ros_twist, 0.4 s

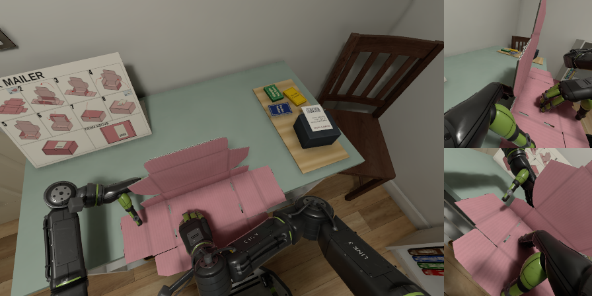R 371 83 816, 1 1 -100, 99 17 1, 96, tips 16 -12 123, 21 106 124, 4 107 125, -13 107 122, -28 104 102. L 498 168 860, -57 -46 -68, -59 81 -5, 96, tips 15 12 123, 21 -104 125, 4 -106 125, -13 -107 122, -28 -104 102. Base. Camera 287 24 1471, 46 -17 -87, -35 -94 0

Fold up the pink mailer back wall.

right_twist: {linear: {x: 0.000, y: 0.000, z: 0.000}, angular: {x: 0.00, y: 0.00, z: 0.00}}
right_gripper: {position: 0.096}
right_thumb: {thumb_x: 0.000, thumb_y: 0.000, thumb_z: 0.000}
right_index: {index_x: 0.000, index_y: 0.000, index_z: 0.000}
right_middle: {middle_x: 0.000, middle_y: 0.000, middle_z: 0.000}
right_ring: {ring_x: 0.000, ring_y: 0.000, ring_z: 0.000}
right_little: {little_x: 0.000, little_y: 0.000, little_z: 0.000}
left_twist: {linear: {x: -0.006, y: 0.003, z: -0.010}, angular: {x: 0.02, y: -0.58, z: -0.40}}
left_gripper: {position: 0.096}
left_thumb: {thumb_x: 0.000, thumb_y: 0.000, thumb_z: 0.000}
left_index: {index_x: -0.001, index_y: -0.006, index_z: -0.004}
left_middle: {middle_x: 0.000, middle_y: 0.000, middle_z: 0.000}
left_ring: {ring_x: 0.000, ring_y: 0.000, ring_z: 0.000}
left_little: {little_x: 0.000, little_y: 0.000, little_z: 0.000}
cmd_vel: {linear: {x: 0.000, y: 0.000}, angular: {z: 0.000}}
